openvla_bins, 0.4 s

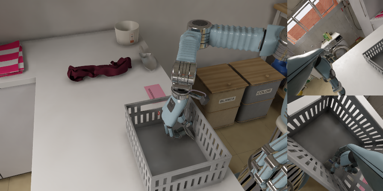R 152 113 880, 69 31 65, -63 70 33, 23, tips 17 69 126, 26 109 128, 7 109 127, -9 63 72, -21 61 63. L 250 116 405, 0 77 64, 95 -19 23, 108, tips 16 -23 126, 25 -155 127, 6 -155 127, -11 -156 122, -28 -156 103. Camera 1523, 0 -77 -64

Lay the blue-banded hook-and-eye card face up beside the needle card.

125 136 134 112 122 144 56 128 128 128 128 128 128 128 128 128 128 128 128 128 128 128 128 128 128 128 128 128 255 128 128 128 128 128 128 128 128 128 128 128 128 128 128 128
